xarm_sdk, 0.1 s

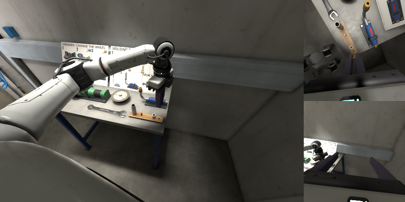R 405 -245 468, 88 37 -29, 37 -93 -9, 128. L 508 160 134, 1 0 -100, 99 -13 1, 13. Base. Head 25 43. Camera 145 34 511, 66 31 -69, 42 -91 0
right.set_servo_cartesian([404.6, -245.1, 467.5, -163.4, -72.4, 5.6])
right.set_gripper_position(850)
left.set_servo_cartesian([507.8, 160.1, 133.7, 179.4, -0.2, 82.8])
left.set_gripper_position(83)
base.move(0.0, 0.0, 0.0)
head.move(24.9, 43.4)

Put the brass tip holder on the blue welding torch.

right.set_servo_cartesian([404.5, -244.8, 467.5, -163.5, -72.4, 5.8])
left.set_servo_cartesian([526.1, 189.0, 169.9, 179.8, 0.0, 91.2])
left.set_gripper_position(0)
base.move(-0.1, 0.0, 0.0)
head.move(24.8, 43.4)
